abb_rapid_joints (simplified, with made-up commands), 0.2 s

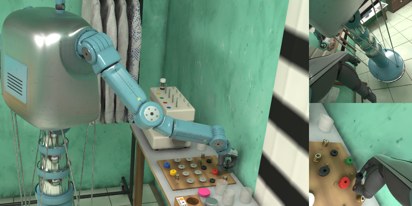R joints 19 40 11 48 60 -47 -43, 452 -586 785, 0 -1 -100, 100 -4 0, 7, tips 18 31 106, 18 62 108, 6 43 67. L joints -40 21 14 132 56 -91 -90, 127 261 828, -1 9 -100, 8 99 9, 96, tips 15 12 123, 21 -106 124, 4 -106 125. Torso joints 380. Base. Camera -889 -1500 1752, 64 65 -40, 73 -68 6
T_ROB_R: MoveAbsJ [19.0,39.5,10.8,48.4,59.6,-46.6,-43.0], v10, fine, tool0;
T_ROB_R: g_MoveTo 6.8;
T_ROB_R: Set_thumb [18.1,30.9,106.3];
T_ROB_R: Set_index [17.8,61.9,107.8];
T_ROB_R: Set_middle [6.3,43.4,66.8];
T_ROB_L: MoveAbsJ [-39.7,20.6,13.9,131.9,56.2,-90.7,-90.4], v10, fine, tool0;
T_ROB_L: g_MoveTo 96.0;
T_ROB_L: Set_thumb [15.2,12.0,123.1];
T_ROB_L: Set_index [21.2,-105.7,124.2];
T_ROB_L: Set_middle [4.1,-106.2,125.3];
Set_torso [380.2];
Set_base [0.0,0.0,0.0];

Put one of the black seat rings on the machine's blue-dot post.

T_ROB_R: MoveAbsJ [11.0,41.8,12.4,65.6,56.1,-52.3,-30.1], v400, fine, tool0;
T_ROB_R: g_MoveTo 0.0;
T_ROB_R: Set_thumb [18.1,37.2,103.1];
T_ROB_R: Set_index [19.0,55.3,104.5];
T_ROB_R: Set_middle [6.3,43.3,65.2];
Set_base [-0.2,-0.2,0.0];
